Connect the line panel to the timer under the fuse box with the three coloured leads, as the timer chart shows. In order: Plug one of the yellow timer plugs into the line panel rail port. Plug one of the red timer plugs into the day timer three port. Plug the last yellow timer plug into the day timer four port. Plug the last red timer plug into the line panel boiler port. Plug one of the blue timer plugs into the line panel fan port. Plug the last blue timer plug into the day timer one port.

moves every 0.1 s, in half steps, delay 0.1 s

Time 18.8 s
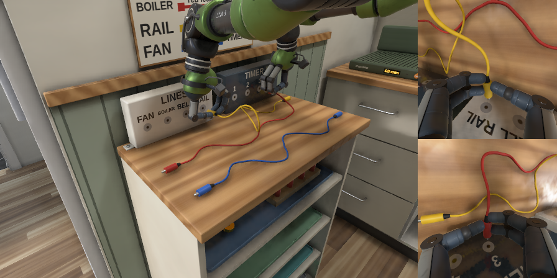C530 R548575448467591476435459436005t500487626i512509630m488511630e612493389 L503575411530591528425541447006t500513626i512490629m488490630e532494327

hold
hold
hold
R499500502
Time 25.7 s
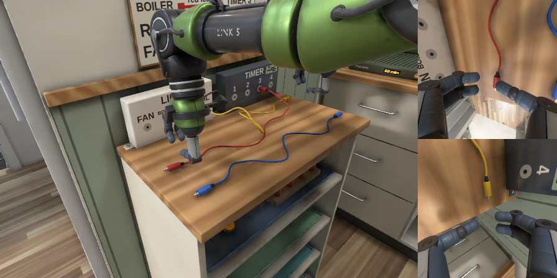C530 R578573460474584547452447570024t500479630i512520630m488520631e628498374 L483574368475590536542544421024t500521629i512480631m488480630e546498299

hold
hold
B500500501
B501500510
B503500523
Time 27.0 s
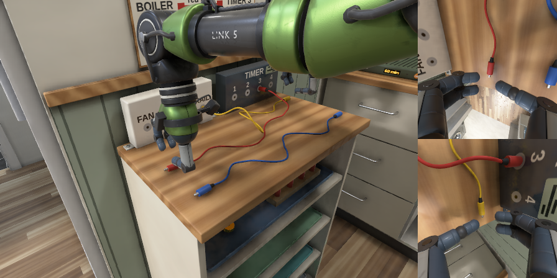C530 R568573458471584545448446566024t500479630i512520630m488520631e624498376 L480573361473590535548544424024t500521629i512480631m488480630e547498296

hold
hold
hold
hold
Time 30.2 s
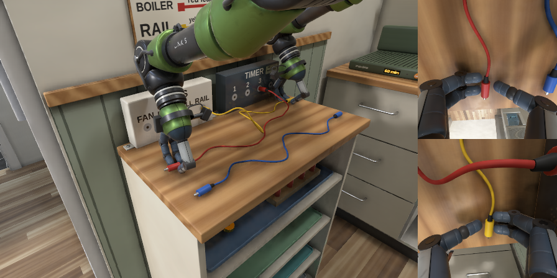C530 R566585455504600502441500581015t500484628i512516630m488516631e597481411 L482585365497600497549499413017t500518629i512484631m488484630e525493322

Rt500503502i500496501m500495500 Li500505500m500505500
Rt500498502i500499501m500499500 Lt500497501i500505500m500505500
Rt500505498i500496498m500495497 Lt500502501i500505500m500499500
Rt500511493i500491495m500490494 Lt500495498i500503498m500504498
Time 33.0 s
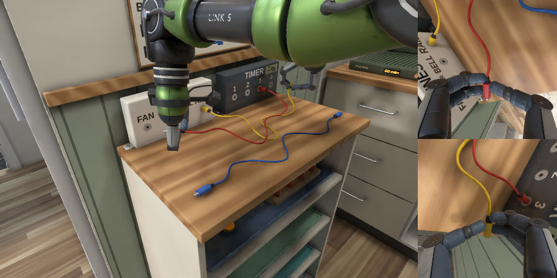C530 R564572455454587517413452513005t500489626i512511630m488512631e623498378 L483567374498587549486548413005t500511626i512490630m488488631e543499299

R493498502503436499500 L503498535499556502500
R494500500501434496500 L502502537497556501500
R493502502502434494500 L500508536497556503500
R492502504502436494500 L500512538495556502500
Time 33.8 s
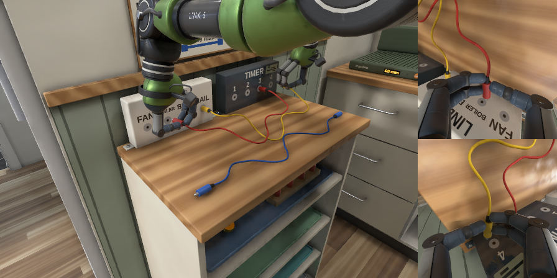C530 R562573455459590484425456450005t500489626i512511630m488512631e618496385 L483570386525590537436544437005t500511626i512490630m488488631e534497310

R488506511500474494500 L484524528495522502500
L493510514497512501500
hold
hold
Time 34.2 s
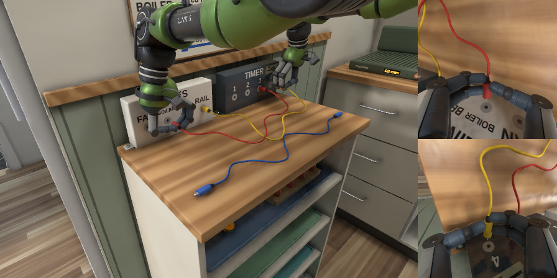C530 R559575458467591476434460436005t500489626i512511630m488512631e614494390 L480575392530591528425541447005t500511626i512490630m488488631e528495319

L501498496
hold
hold
hold
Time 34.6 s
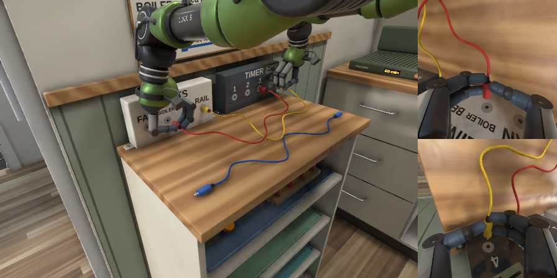C530 R560575457467591476434460436005t500489626i512511630m488512631e614494390 L481574392530591528425541447005t500511626i512490630m488488631e528495319

hold
hold
hold
hold
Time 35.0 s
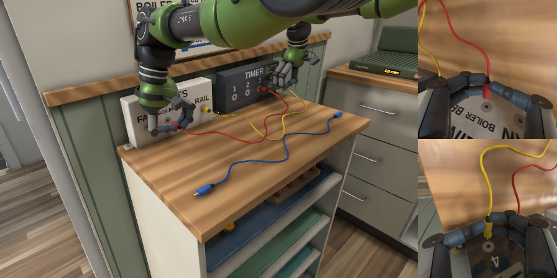C530 R559575457467591476434460436005t500489626i512511630m488512631e614494390 L480575392530591528425541447005t500511626i512490630m488488631e528495319

hold
hold
hold
hold
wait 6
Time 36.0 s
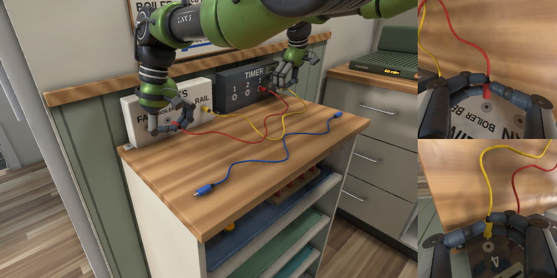C530 R560575457467591476434460436005t500489626i512511630m488512631e614494390 L480574392530591528425541447005t500511626i512490630m488488631e528495319

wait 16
R496498507502492501500 L496498505
R488498515504486501500 L489498513
R485496520 L485498520
R485498520502492501500 L483500519
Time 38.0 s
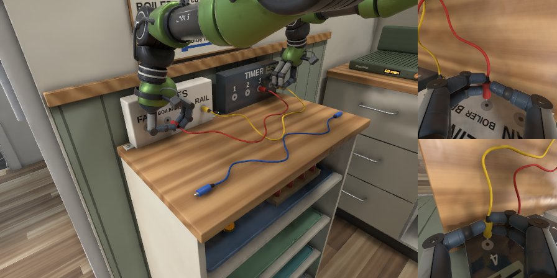C530 R558575459468591475438460432005t500489626i512511630m488512631e613494392 L479574394530591528425541447005t500511626i512490630m488488631e526494321

R488498515 L486498516
R490498511 L490498509
hold
hold
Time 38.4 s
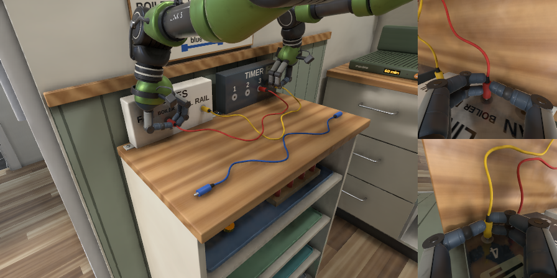C530 R556575462468592475439460431005t500489626i512511630m488512631e611493395 L477575396530591528425541447005t500511626i512490630m488488631e524493324

L499498502
hold
hold
hold
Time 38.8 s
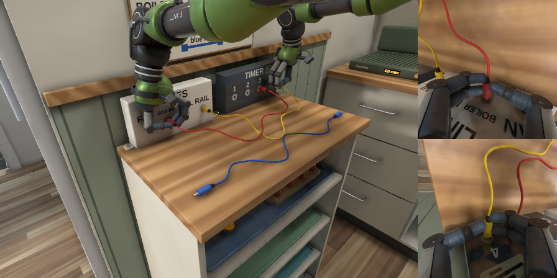C530 R556575462468592475439460431005t500489626i512511630m488512631e611492395 L477575396530591528425541447005t500511626i512490630m488488631e524493324

R497498503 L497498503
R494498506 L496498505
R493498508 L493496508
R490496511 L492496512
R489496513 L489496513
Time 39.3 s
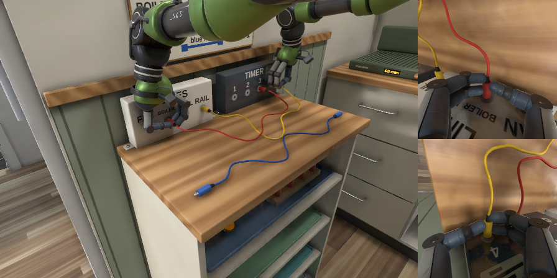C530 R556575462468592475439460431005t500489626i512511630m488512631e610492396 L477575396530591528425541447005t500511626i512490630m488488631e524492324

R487496514 L488496515
R486496516 L488496517
R487496514 L488496517
R490494511 L490494511
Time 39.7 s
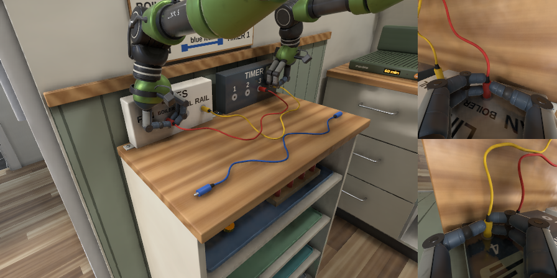C530 R555575463469592475439460431005t500490626i512512630m488512631e609491398 L476575397530591528425541447005t500511626i512490630m488488631e522491327

L492492510
R494494506 L496492507
R497496501 L499494502i500512493m500514492
R501498498 L503496499
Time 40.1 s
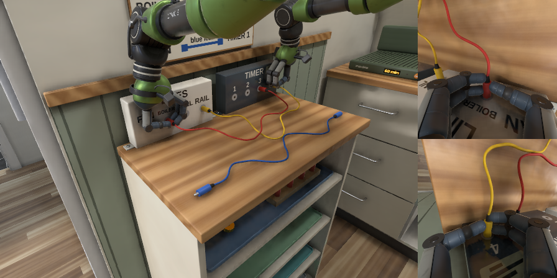C530 R555575463468592475439460431005t500489626i512512630m488512631e609491397 L476575397530591528425541447005t500511626i512490630m488488631e523491326

R503498497 L504496495
R503498497
hold
L503498497
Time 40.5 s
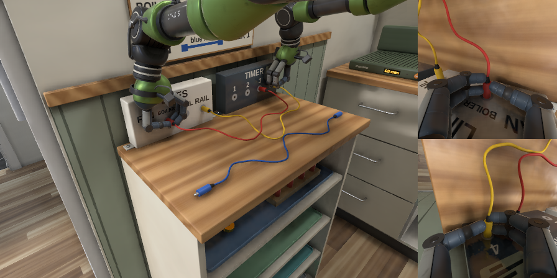C530 R555575463468592475439460431005t500489626i512512630m488512631e610492396 L476575397530591528425541447005t500511626i512490630m488488631e523492325

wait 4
R504498495
hold
hold
hold
R503498497t500511494i500490494m500488493 Lt500489494i500510494m500512493
R503494497499502502500t500503498i500497497m500496496 L501494496t500497498i500502497m500504496
R514476496499508504500t500493502i500505500m500505499 L500476487504494501500t500506502i500493500m500495499
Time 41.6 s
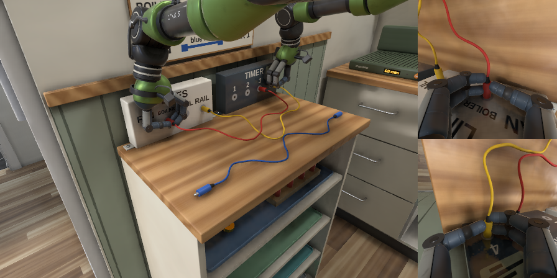C530 R555575463468591475439460431005t500489626i512512630m488512631e610492396 L476575397530591528425541447005t500512626i512490630m488488631e524492325

R525458494500518506500t500490503i500508501m500508500 L500456475506486500500t500509503i500490500m500492499
R534448488501534511500t500489503i500509501m500509501 L506446464511472499500t500510503i500490501m500491500
R535452478500546513500t500494502i500505501m500505501 L513452462515460499500t500506502i500495501m500495501
R532464473499556515500 L517466462516450497500
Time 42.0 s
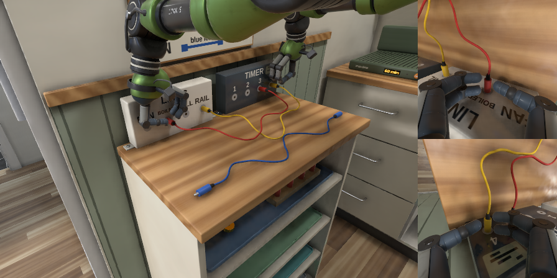C530 R559568462461590480432457440023t500479629i512519631m488519630e616495389 L476568394526590535431543442023t500521629i512481630m488481630e529495317

R531476471499558515500 L517478462516446497500
R529488470498560512500 L516488459512444496500
R529494470498560512500 L515494456510444497500
R532498469497560509500 L514498452510442497500
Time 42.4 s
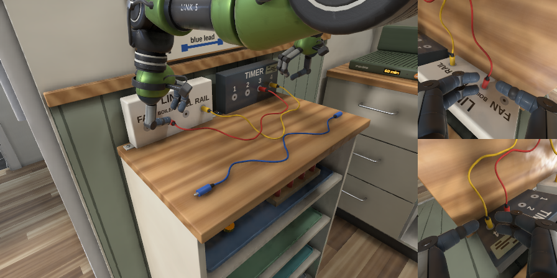C530 R564564457449586496419451467025t500478630i512520631m488520631e623498379 L479564387514586549454550427025t500522630i512480631m488480631e537498307

R534502467497560508500 L513502450508440496500
R535504465497560508500 L514506448508440496500
R533508465498560506500 L511508449506440496500
R533510465496560505500 L512510447503440497500
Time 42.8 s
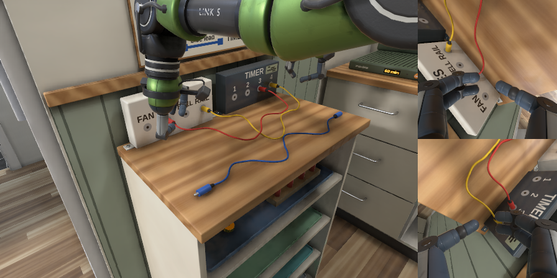C530 R569564453447584511415447494025t500478630i512520631m488520631e628498371 L480564380499584555479554418025t500522630i512480631m488480631e542498300

R533512467495560502500 L509512448501440496500
R533516467493560502500 L511516451500440494500
R533518467492560499500 L511518451497440490500
R530522468491560497500 L511522451493440489500
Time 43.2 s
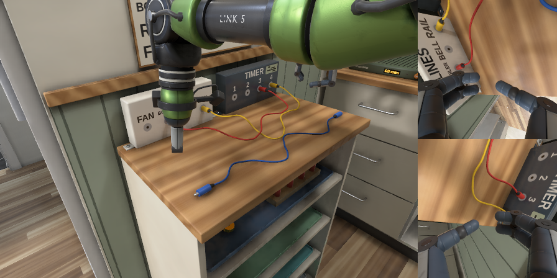C530 R575566448452583528420446526025t500478630i512520631m488520631e632498364 L482566371481583552511555417025t500522630i512480631m488480631e548498294

R529524470487558494500 L508524452491440489500
R529528472484556492500 L507528454489442488500
R527528476482552490500 L508528458488448485500
R519520481488536492500 L505520472491466489500
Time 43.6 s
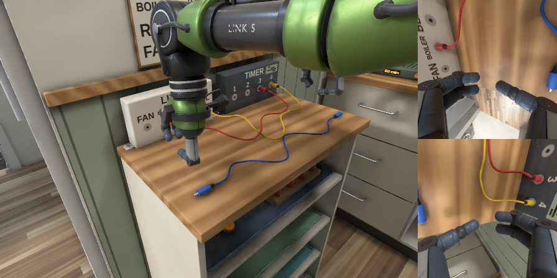C530 R581571442469587537436452560025t500478630i512520631m488520631e634498362 L483571362469587538548548427025t500522630i512480631m488480631e550498292

hold
hold
hold
L503500499500500500500
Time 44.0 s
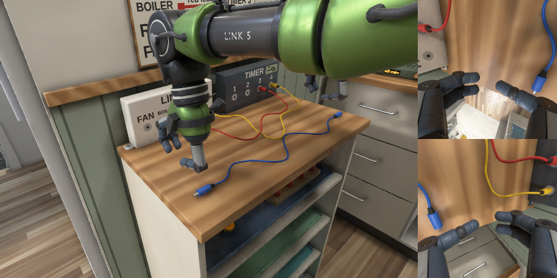C530 R583573441476590537442456569025t500478630i512520631m488520631e634498362 L483573359469590531557544431025t500522630i512480631m488480631e549498293

hold
hold
hold
L501498498
R500500500
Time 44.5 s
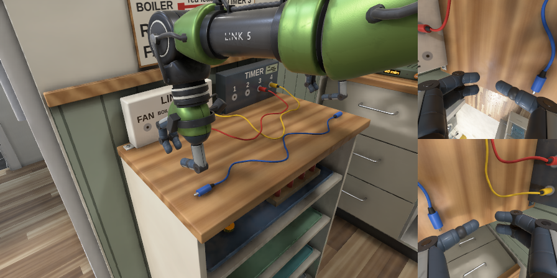C530 R583573441476590537442456569025t500478630i512520631m488520631e634498362 L483574359469590531557544431025t500522630i512480631m488480631e549498293

R500500500
hold
R500500500
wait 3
B496500500
B483500500
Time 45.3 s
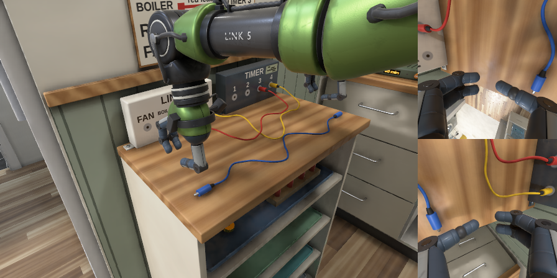C530 R582574441476590537442456569025t500478630i512520631m488520631e634498362 L483574359469590531557544431025t500522630i512480631m488480631e550498292

B467500500
B456500500
B454500500
B461500499
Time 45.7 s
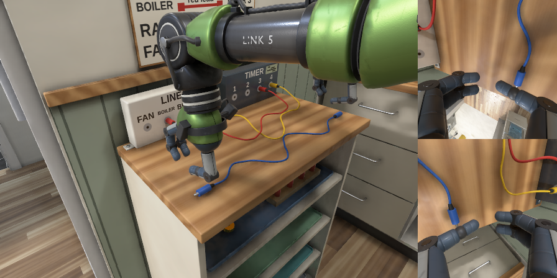C530 R591574430476590537442456569025t500478630i512520631m488520631e644498349 L492574348469590531557544431025t500522630i512480631m488480631e560498279

B475500499
R490506511498500499500
hold
R489506513
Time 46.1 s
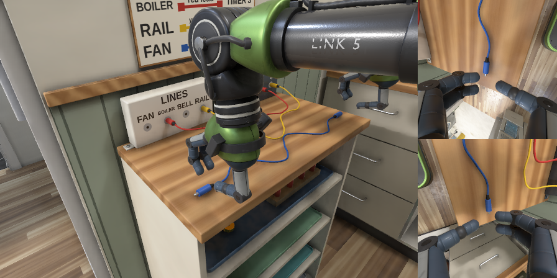C530 R599573421475589537442455568025t500478630i512520631m488520631e648498345 L500572339468589532557545431025t500522630i512480631m488480631e564498275

hold
hold
hold
hold
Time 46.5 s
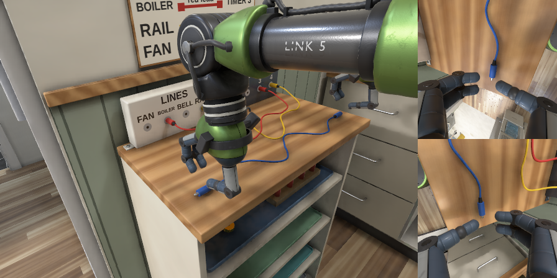C530 R596574424476590536442457569025t500478630i512520631m488520631e648498345 L497574343469590531557544431025t500522630i512480631m488480631e563498275

hold
hold
hold
hold
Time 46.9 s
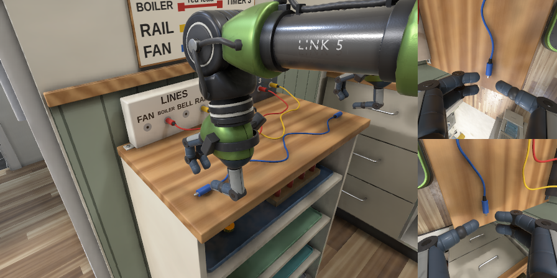C530 R597574423475590537442456569025t500478630i512520631m488520631e648498345 L498573341469590531557544431025t500522630i512480631m488480631e564498275

hold
hold
hold
hold
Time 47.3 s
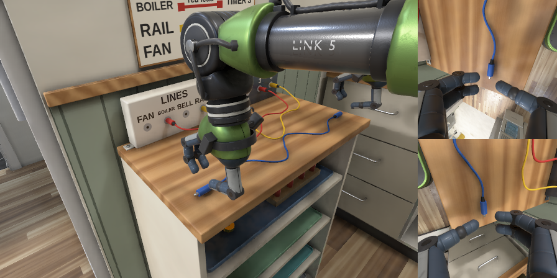C530 R597574423475590537442456569025t500478630i512520631m488520631e648498345 L498573342469590531557544431025t500522630i512480631m488480631e564498275

hold
hold
R489510501489500490500 L501510509488502492500
R481522500477502481500 L502520518477504481500
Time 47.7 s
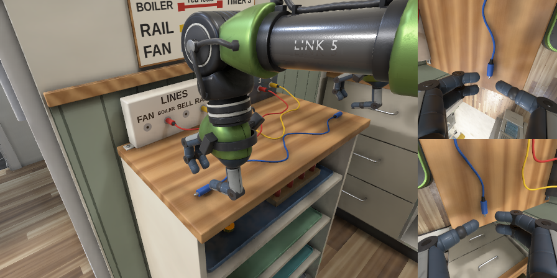C530 R597574423476590536442457569025t500478630i512520631m488520631e647498346 L498574342469590531557544431025t500522630i512480631m488480631e563498276

R474530502467502474500 L500530525467504474500
R473536504464504471500 L500534525464504471500
R477538505465502471500 L499538521463502473500
R484540503467502474500 L499540515467500474500
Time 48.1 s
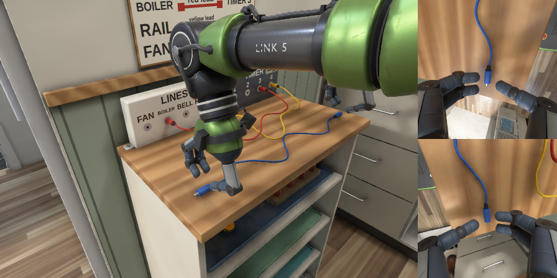C530 R594579423488597521438476575025t500478630i512520631m488520631e639498357 L498578345481597517560524424025t500522630i512480631m488480631e553498287

R494536500473502480500 L500536506474500478500
R499528497482502485500 L502528501482500485500
R503516497490500492500 L503516497490500492500
Rt500500501
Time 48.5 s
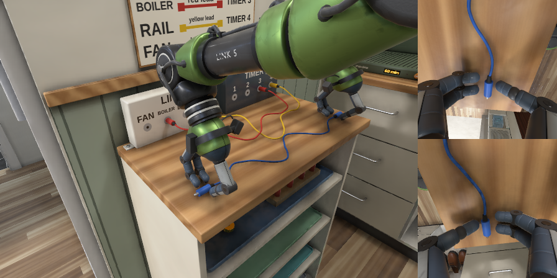C530 R592585424502600505438498578024t500479629i512520631m488520631e628495371 L498585347495600499562502421024t500521629i512480631m488480631e542495300

R503510499 L501508498t500501501
hold
Rt500498503 L500506500500500500500t500502502
hold
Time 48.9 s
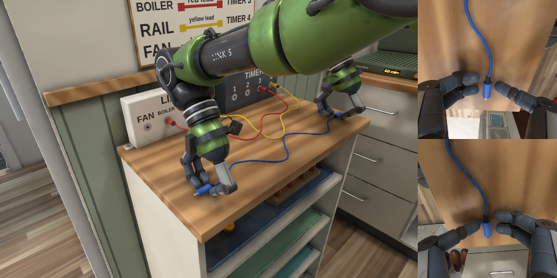C530 R592585423503600502437500578023t500480628i512520630m488520631e626494374 L498585346497600497562500421023t500520628i512480630m488480631e540494302

Lt500502503
Rt500502502i500497501m500496500 Lt500498502i500503501m500504500
Rt500503502i500496501m500495500 Lt500497502i500504501m500505500
Rt500503501i500495500m500495500 L500508500t500496501i500505500m500505500
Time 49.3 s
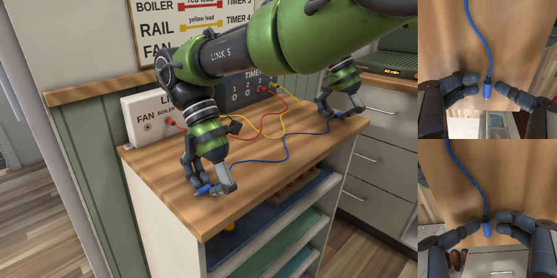C530 R592585423503600502437501578022t500480628i512519630m488519631e626494374 L498585346497600497562499421022t500520628i512481630m488481631e540494303

Rt500504501i500495500m500495500 L500510500t500496501i500505500m500505500
Ri500495500m500495500 Lt500496501i500505500m500505500
Rt500503501i500496500m500495500 Lt500496501i500505500m500505500
Rt500501502i500496501m500495500 Li500505500m500505499
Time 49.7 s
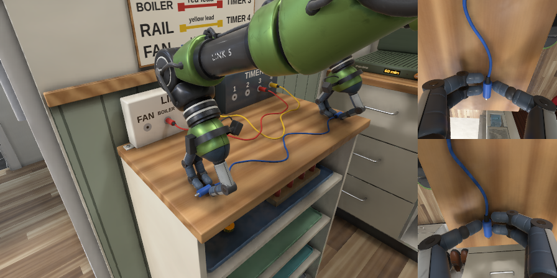C530 R592585423503600502437501578011t500485628i512513630m488513631e626494374 L499585346497600497562499421011t500515628i512487630m488487631e540494303

Rt500498502i500496501m500501500 Lt500502501i500504500m500500499
Ri500496501m500501500 Lt500498499i500501499m500503498
Rt500501500i500499499m500497498 Lt500491495i500505496m500508495
Rt500508496i500495497m500491496 Lt500485491i500509494m500512493
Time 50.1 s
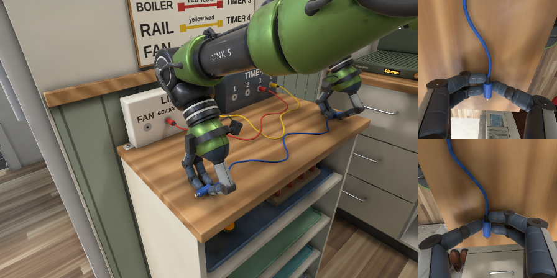C530 R592585423503600502437500578010t500484628i512509630m488513631e626494374 L498586346497600497562499421009t500515628i512490630m488488630e540494303

R503500499505500504500t500514491i500491494m500487493 L500498500505500504500t500485491i500511494m500513493
R501488498512498508500t500515491i500489494m500487493 L501486498512502508500
R499468496521488518500 L501468498524514517500
R497450490529474527500m500487493 L504454495535526522500
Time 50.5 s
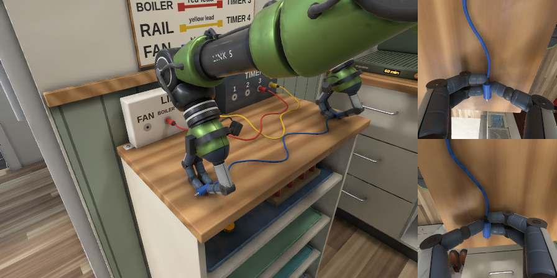C530 R591585424501600506437496577006t500487626i512509629m488510630e630496369 L498585347494600501561504421005t500512626i512490629m488489630e544496298

R490438486533462534500 L501446496540538524500
R478430484533454534500 L498442499540544524500
R463426485529450531500 L491442508537548521500
R450428485526446528500 L484446516532552517500
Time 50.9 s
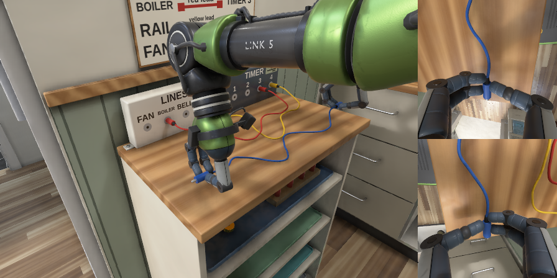C530 R589576422481596520426473562005t500487626i512509629m488510630e639498356 L498577347485596523543527414005t500512626i512490629m488489631e554498286

R438440485519442524500 L480454523526556515500
R429452484515438518500 L477464524521558512500
R424466480511436512500 L479474524514560509500
R420474479508436509500 L478482526509562505500
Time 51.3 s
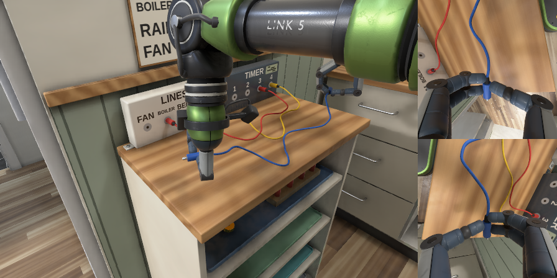C530 R579564420460589522416455530005t500487626i512509630m488510630e645499350 L495568351487589544511545411005t500512626i512490629m488489631e559499280

R419484477505434504500 L476488526504564506500
R417494478502434501500 L476496528501564504500
R416502480501434498500 L475500530499564504500
R417508484501434496500 L474506531495564502500
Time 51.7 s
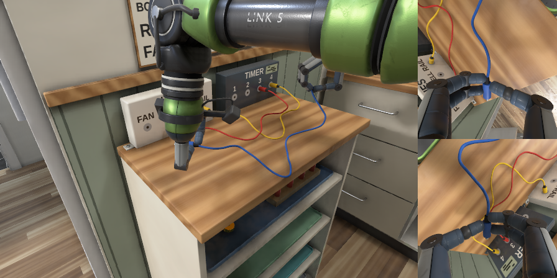C530 R564561416452587507413452494005t500487626i512509630m488510630e640498354 L491566356503587549476548416005t500512626i512490629m488489631e555498284

R418518487502434494500 L474510531493564502500
R421526490500436494500 L474516533493562502500
R427542498499438491500 L473526535490560503500
R432554506499442489500 L471534536489556502500
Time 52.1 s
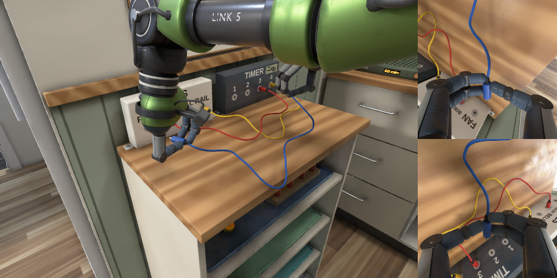C530 R548565413456589486422455456005t500487626i512509630m488510630e626496363 L486568362522589540442545432005t500512626i512490629m488489631e544496294

R444554515501456490500 L473534535489544502500
R456542519501470492500 L476528532493530502500
R476524515 L485516518
hold
